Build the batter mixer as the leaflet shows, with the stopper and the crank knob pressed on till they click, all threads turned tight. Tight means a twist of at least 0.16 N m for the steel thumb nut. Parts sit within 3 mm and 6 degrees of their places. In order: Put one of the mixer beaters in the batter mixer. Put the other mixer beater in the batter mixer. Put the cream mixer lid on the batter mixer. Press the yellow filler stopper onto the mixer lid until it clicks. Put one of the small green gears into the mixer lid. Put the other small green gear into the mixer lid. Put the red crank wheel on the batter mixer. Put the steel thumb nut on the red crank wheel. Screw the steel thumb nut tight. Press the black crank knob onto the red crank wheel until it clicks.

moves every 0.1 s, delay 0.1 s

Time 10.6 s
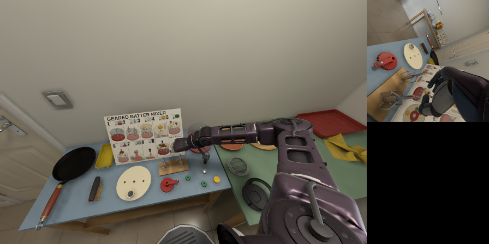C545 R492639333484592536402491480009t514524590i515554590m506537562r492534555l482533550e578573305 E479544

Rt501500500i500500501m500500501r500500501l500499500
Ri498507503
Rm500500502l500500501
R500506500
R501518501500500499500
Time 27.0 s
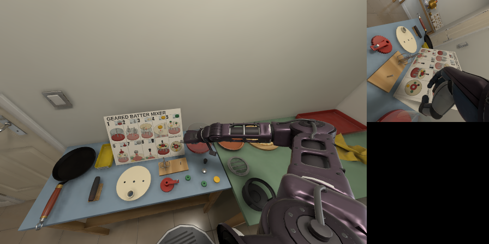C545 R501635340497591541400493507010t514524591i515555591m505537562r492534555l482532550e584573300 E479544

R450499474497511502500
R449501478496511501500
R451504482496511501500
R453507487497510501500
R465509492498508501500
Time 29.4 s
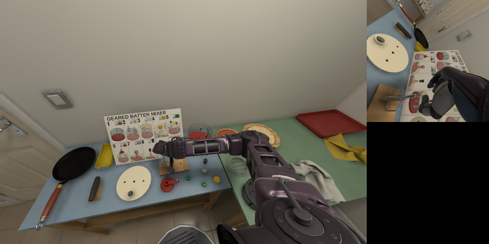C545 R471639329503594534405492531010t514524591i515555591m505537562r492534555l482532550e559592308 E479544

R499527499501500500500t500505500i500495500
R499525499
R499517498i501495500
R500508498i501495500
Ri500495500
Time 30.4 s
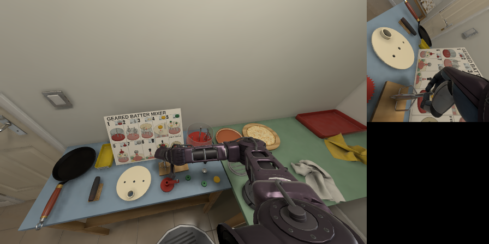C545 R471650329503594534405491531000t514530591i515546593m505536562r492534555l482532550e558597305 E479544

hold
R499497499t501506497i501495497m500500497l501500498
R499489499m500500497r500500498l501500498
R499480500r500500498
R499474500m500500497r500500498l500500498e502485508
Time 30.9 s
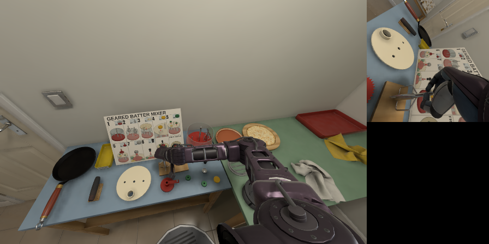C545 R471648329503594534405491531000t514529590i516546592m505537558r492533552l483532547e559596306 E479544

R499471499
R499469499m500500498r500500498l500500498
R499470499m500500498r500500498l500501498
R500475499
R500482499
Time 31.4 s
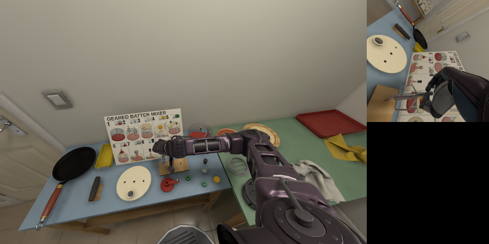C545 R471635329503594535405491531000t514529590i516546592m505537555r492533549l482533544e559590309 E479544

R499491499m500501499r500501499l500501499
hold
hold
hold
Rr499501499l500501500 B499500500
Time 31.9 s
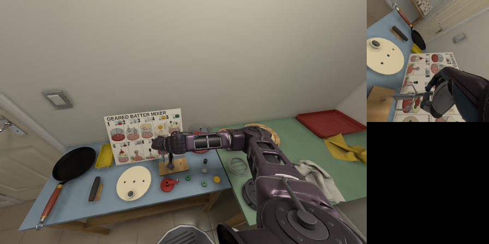C545 R471630329503594534405491531000t514529590i516546592m505538553r492534548l482534543e559588310 E479544

B493502500
B486504500
B487504500
hold
hold
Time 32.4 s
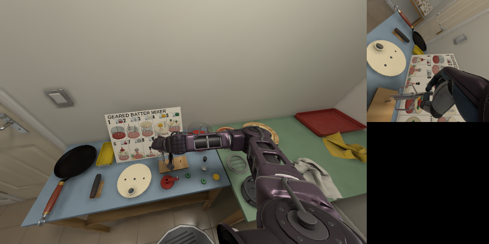C544 R471630329503594535405491531000t514529590i516546592m505538553r491535547l482535543e559588311 E479544

hold
hold
hold
hold
R505492505
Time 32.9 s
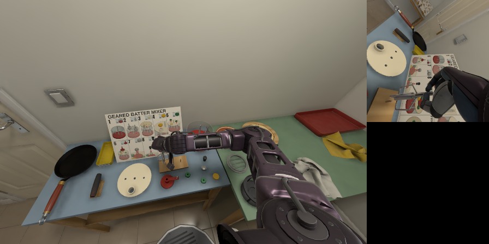C545 R471631329503594534405491531000t514529590i516546592m505538553r491535547l482535543e559588310 E479544

R512486514
R521480525500501500500
R527479532
R531479538501502499500
R533480539
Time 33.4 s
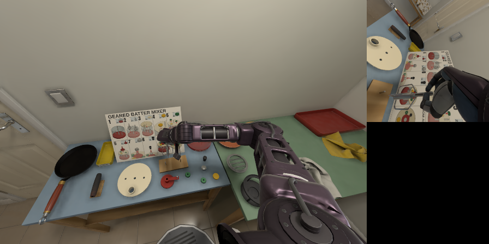C545 R480623340503594534406492532000t514529590i516546592m505538553r491535547l482535543e568579309 E479544

R533482540i501494497r500501500
R534484540500501500500t501507497
R534486540501502500500
R534488541501502499500
R533492540
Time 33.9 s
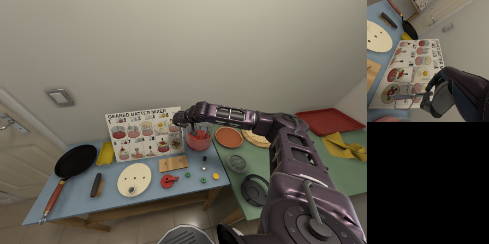C545 R496616358505594535406492534000t514529591i516546592m505538553r491536547l482535543e576572307 E479544

R532497539501501499500
R527506532
R520513524501501500500e498502501
R510516512e498502501
R503514504
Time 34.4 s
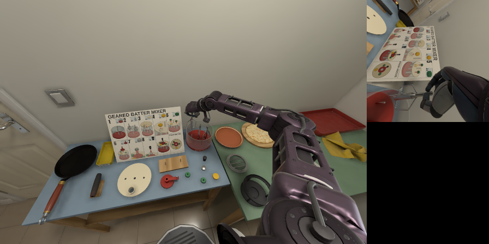C545 R511617376506593535407492536000t514529591i516546592m505538553r491536547l482535543e576570307 E479544

R500508499
hold
hold
hold
hold
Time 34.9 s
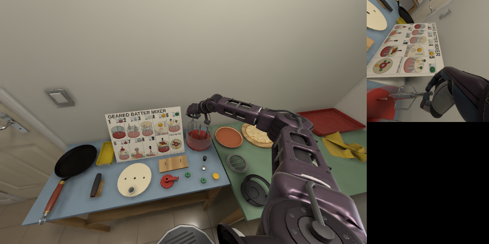C545 R512620377506593536407492536000t514529591i516546592m505538553r491536547l482535543e576571307 E479544

R500506499
R500513500
R500519500501500499500
R499520499
R499519498
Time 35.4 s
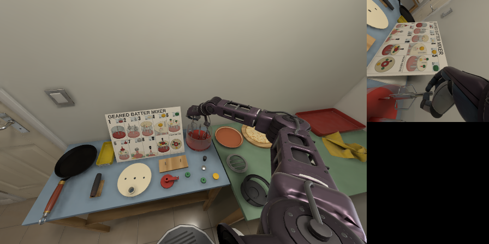C545 R512626377507593536407493536000t514529591i516546592m505538553r491536547l482535543e575573307 E479544

R499513499
R499507499
hold
hold
hold
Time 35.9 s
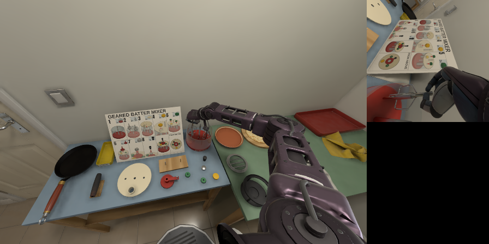C545 R512631377507593537407493536000t514529591i516546592m505538553r491536547l482535543e574575307 E479544

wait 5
R500500498
R500502498
R500504498
R499505499
R499506499
R499506499
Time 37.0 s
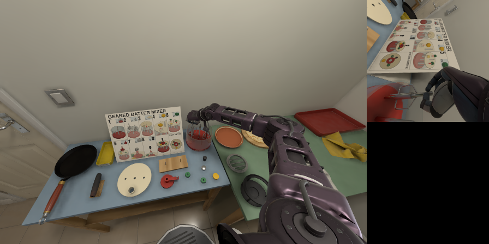C545 R512633377507593537407493536000t514529591i516546592m505538553r491536547l482535543e574576307 E479544

R499506498
R499505498
R499505499
R499505499
R499505499
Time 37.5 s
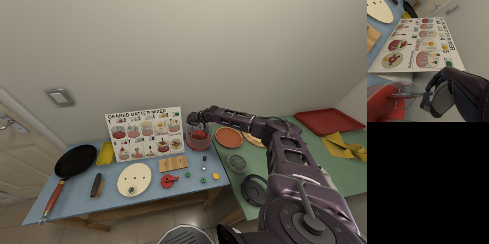C545 R512636377507593537407493536000t514529591i516546592m505538553r491536547l482535543e573577307 E479544

R500505499
R500505498
R500505498
R499505499
R499505499
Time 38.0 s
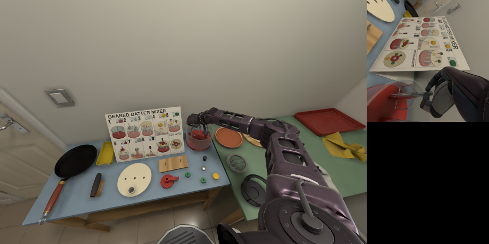C545 R512639377507593537407493536000t514529591i516546592m505538553r491536547l482535543e573579307 E479544

R499505499
R499505499
R499505499
R499506498
R500506498
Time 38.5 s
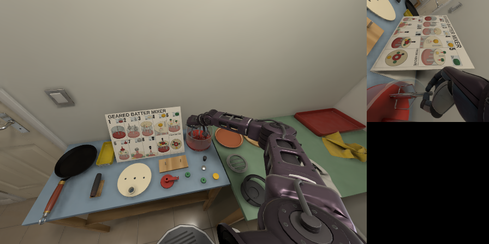C545 R512642377507593537407493536000t514529591i516546592m505538553r491536547l482535543e572580307 E479544

R500506499
R499505499
R499505499
R499505499
R500505499
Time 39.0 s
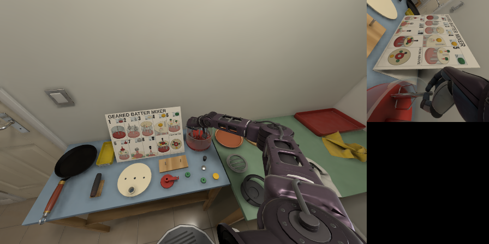C545 R512645377507593537407493536000t514529591i516546592m505538553r491536547l482535543e571582307 E479544

R500506499
R500506499
R499498499
hold
R499496500
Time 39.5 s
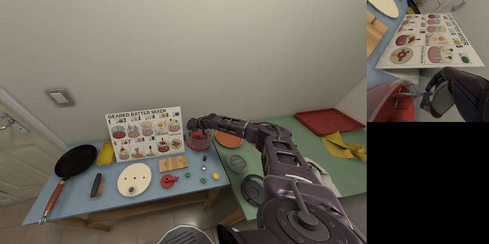C545 R512646377507593536407493536000t515529591i516546592m505538553r491536547l482535543e571582307 E479544

hold
hold
hold
hold
R499500499500499500500
R499501499500498499500
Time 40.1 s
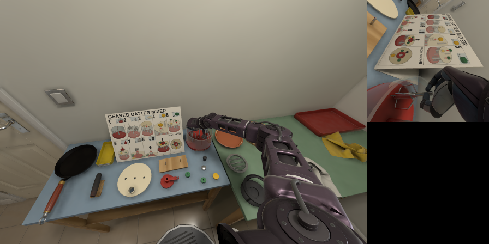C545 R512646377507593537407493536000t515529591i516546592m505538553r491536547l482535543e570582307 E479544

R499502500
R499503500
R500504500
R499499499
hold
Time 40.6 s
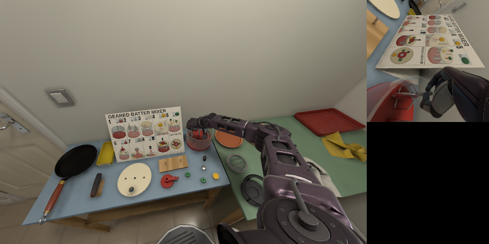C544 R512647378507593537406493534000t515529591i516546592m505538553r491536547l482535543e570583307 E479544

hold
hold
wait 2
R500497499
R500495499
R500495499
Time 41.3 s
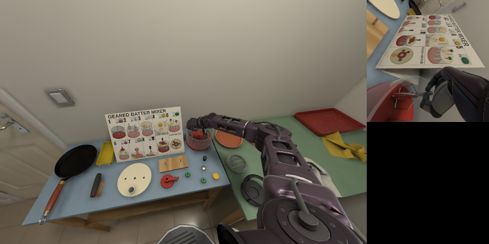C545 R512646377507593537406494534000t515529591i516546592m505538553r491536547l482535543e570582307 E479544

hold
R499498499
hold
hold
R499499499501499500500
R499500498501499499500
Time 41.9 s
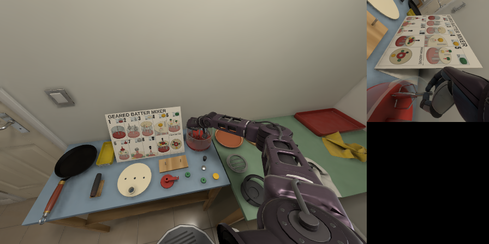C545 R512646377507593537406493534000t515529591i516546592m505538553r491536547l482535543e570582307 E479544

R500502498501499499500
R500504499
R499505499
R499506499
R499505500
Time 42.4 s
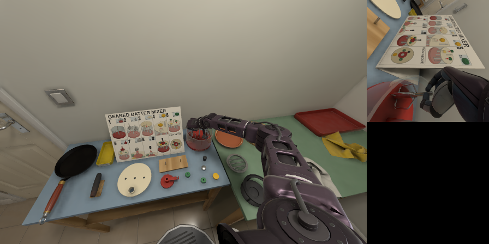C545 R512647377507592538406494533000t515529591i516546592m505538553r491536547l482535543e570583307 E479544

R499499499
hold
hold
R500499499
hold
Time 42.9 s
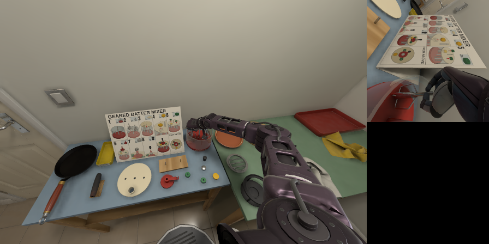C545 R512647377507592538406494533000t515530591i516546592m505538553r491536547l482535543e570583307 E479544

hold
Rt500506497
R499500499t500503499i501497499
Rt500499500i500501500
Rt500497500i500503500
Rt500495500i499505500
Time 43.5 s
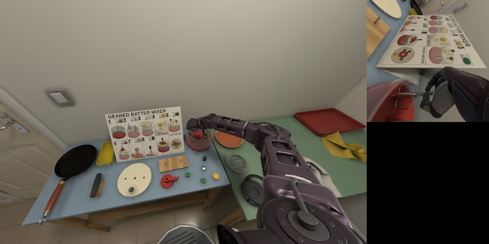C545 R512647377507592538406494533001t515529591i516547592m505538553r491536547l482535543e570583307 E479544

Rt500493500i499509500m500499503r500500501l500499502
Rt500497500m500499506r500497503l500498503
Rm500499506r500498505l501498503
R500495499m500500505r500499503l501499504
R500488499m500500504r500500502
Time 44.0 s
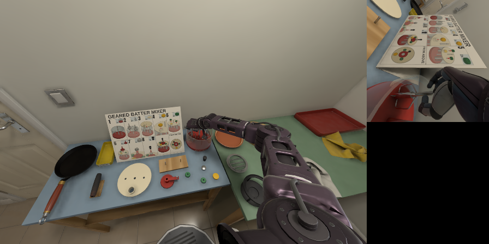C545 R512647377507592538406494533010t515524591i515555592m505536560r492534551l482533547e570583307 E479544

R500480499i500499500r500500502
R499475498l500500502
R499476498r500500502
R499482499r500500502
R499490499
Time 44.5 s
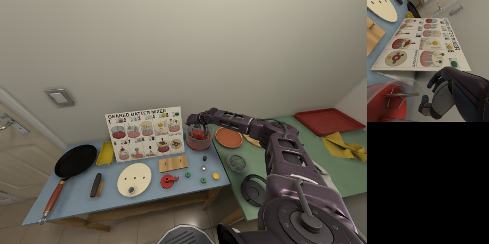C545 R512637377507592538406494533009t514524591i515555592m505536562r492534554l482533550e573579307 E479544

hold
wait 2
Rt500499501i499501501m500500501
Rt500494507i499508508m499501510
Rt500482513i501521513m499511528
Rt501472512i504529510m499537539
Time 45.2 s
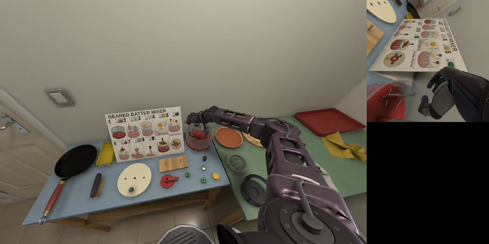C545 R512636377507592538406494533016t515520595i514560598m505536569r492534555l482533550e573578307 E479544

Rt499473505i503523503m501549530
Rt498483499i504512499m501537513
Rm501522502
Ri502502500
hold
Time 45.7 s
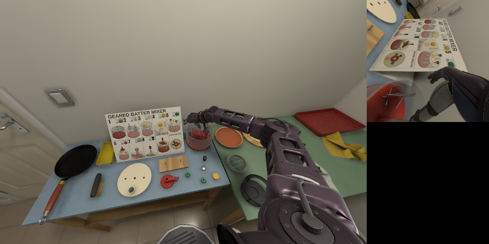C545 R512636377507592538406494533081t513490603i519589604m505587606r492534555l482533550e573578307 E479544

hold
R499489499
R498479497500501500500t500509502i501495501m500494500
R493475487499504500500t500517502i501488501m500488500
R485480476497509500500i500490500
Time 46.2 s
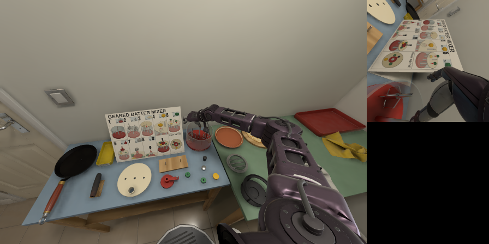C545 R512633377507592538406494533081t513491604i520586605m505588606r492534555l482533550e574577307 E479544

R477487464496513501500t500511500i500494499m500489500
R470493456495514502500t500503500i500493499m500489500
R466498452495515502500t500504500i500497500m500495500
R465501452496515503500i500497500m500495500
R465504454496515503500t500500499i500501500m500499500
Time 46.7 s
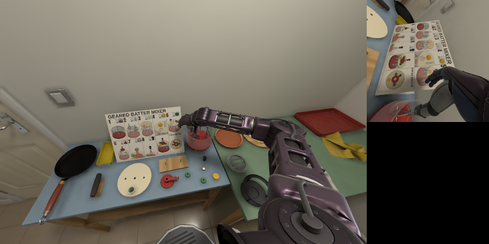C545 R499627357513595529416495554051t513508605i520572606m505571606r492534555l482533550e573580306 E479544

R463506454496515503500t500504499i500497499m500496499r500500499l500500499e474519507
R462508455496515503500t500500499i500500499m500498500r500500501l501500500
R462510457496514503500t500506500i500497500m500496499r500500499l500500499e462519509
R462510459496513503500t500499500i500499500m500501500r500500501l500500501e458502516
R463510462496512503500e451469528
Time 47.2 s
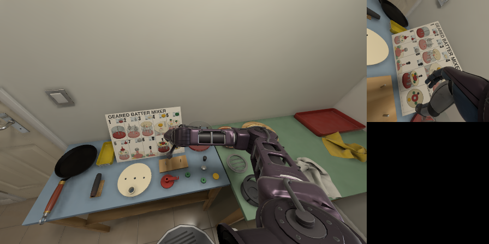C545 R481631335513597519433495574044t513512604i520569605m505566605r492534555l482533549e557588311 E479544

R464511464496513503500e437444532
R464513465496515503500e421436525
R462515465496516503500e412447510
R461517465497516503500e412465495
R459518465497516504500e419482484
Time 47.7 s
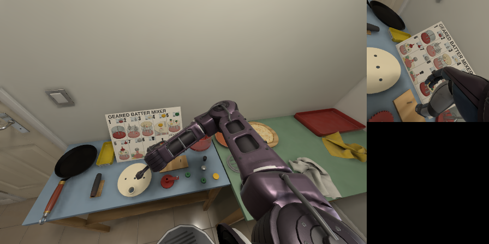C545 R464637319511599511450496586046t513510604i520569605m505569605r492534556l482533550e527567320 E479544

R458520466497516505500e427495476
R457523467497517505500e436507471
R456526470498517505500e446519468
R460529475498516505500e458528468
R465532480499515505500e469534469
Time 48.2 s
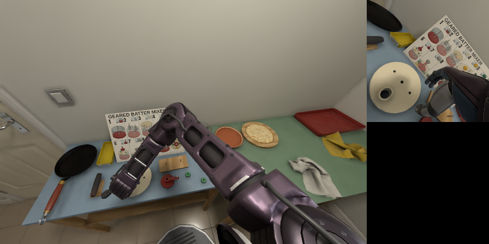C545 R443648304506600505476497597047t513510604i520569605m505569605r492534556l482533550e493566309 E479544

R475530486499512505500
R486523492500507503500
R495514497500503502500
hold
hold
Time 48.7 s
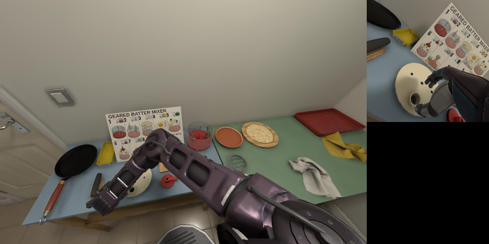C544 R432661298501600503494498600047t513510604i520569605m505569605r492534556l482533550e483579298 E479544

hold
R500500500
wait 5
R501501500
hold
hold
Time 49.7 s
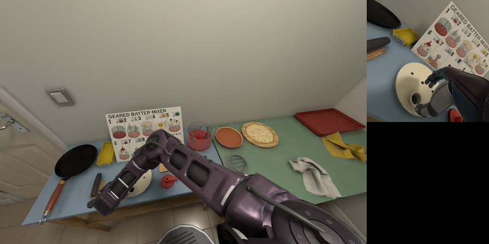C544 R432661298500600502494498600047t513510604i520569605m505569605r492534556l482533550e483579298 E479544

hold
R500512499500501500500e504517496
R500524499500502501500t500505500i500495500m500495500e508530492
R501529499e509533490
R500523500t500505500i500495500m500495500e507526490
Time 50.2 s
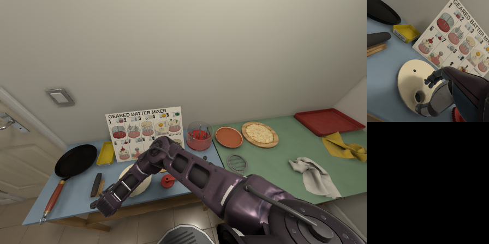C544 R432668298500600502496498600042t513512604i520566605m505566605r492534556l482533550e485585297 E479544

R500514499t500504500i500495500m500495500e504516493
Rt500504500m500495500
Ri500496500m500495500
Rt500504500i500496500m500495500
Rt500499500i500496500m501500500
Rt499500500i500501500m500499499
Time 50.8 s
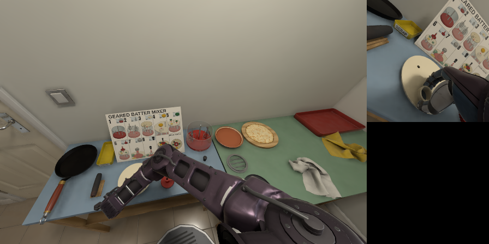C545 R432673298500600502496498600031t513516604i520558605m505559606r492534556l482533550e487592294 E479544

Rt500508499i500498500m500496499r500500499l500500499
Rt501515497i499495499m500493498r500500497l501500498
Rt501516497i499493499m500492498
Rt501516496i499493498m500491497r500500497l501500498
Rl501500498
Rt500513498i499494499m499492498r500500498
Rr500500498l500500498
R500496500t500513497r500500498l500500498
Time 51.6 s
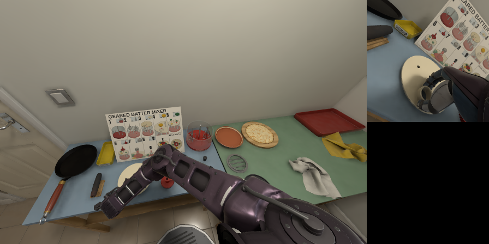C544 R432673298500600502496498600028t513518604i520558605m505558605r492533552l483533547e487592294 E479544

R500488500r500500498e497489506
R500479500t501513497r500501498l500500498e493476509
R500471499t501513497l500501498e489466510
R500467499t501515496i500492497m500491496e490462510
R500465499t501517496m500490496r500501499e491462508
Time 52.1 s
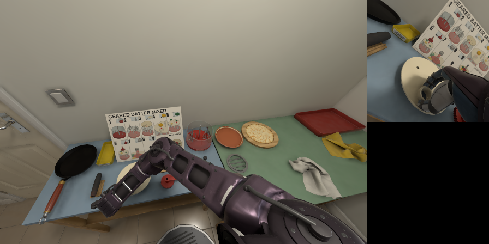C545 R432665298499600502496498600028t513519604i520558606m505559606r492534549l482533544e485584297 E479544

R501469500t501518495i499491497m500489496l500501499e495467507
R501477500i499492498m500490496e495478503
R500487499r499501499e497487501
hold
hold
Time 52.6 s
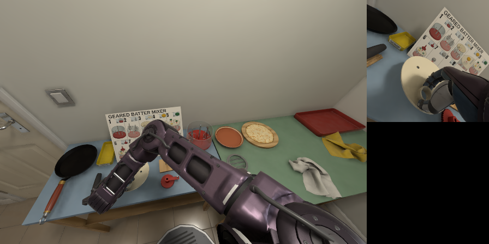C545 R432653298499600502496498600027t513519604i520558605m505558606r492535547l482535543e482571300 E479544

hold
B497500500
B490501500
B484501500
B487501500
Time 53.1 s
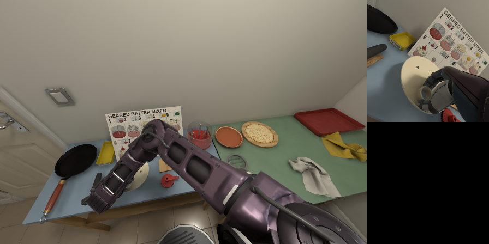C545 R432653297500600502496498600027t513519604i520558605m505558606r491536547l482535543e483570298 E479544

R501498498501500500500
hold
hold
hold
hold
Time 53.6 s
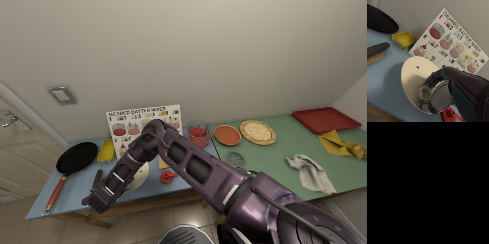C545 R433653298500600502496498600027t513519604i520558605m505558606r491536547l482535543e482570299 E479544

R502497498
R506488500e501486504
R512478503e505476509
R524470507e512465515
R535467511501499500500e522461521
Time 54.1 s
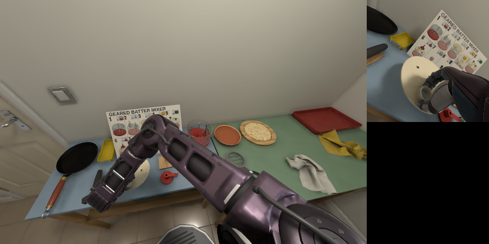C545 R436647299499600503496497600027t513519604i520558605m505559606r491536547l482535543e485562304 E479544

R543468516
R547470519
R548474522500499500500e540465520
R548477524e542465516
R547478526501499499500e546469514
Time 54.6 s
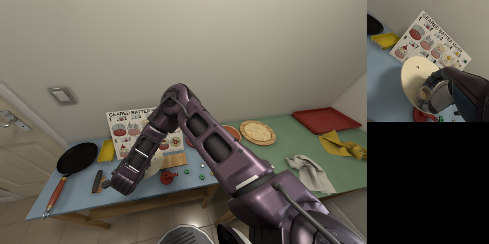C545 R455634307499600503494497600027t513519604i520558605m505559606r491536547l482535543e498548313 E479544

R546480527e551474513
R546482529501499499500e553476509
R546483531e560482507
R545484532e562486503
R544486533501499500500e566493499
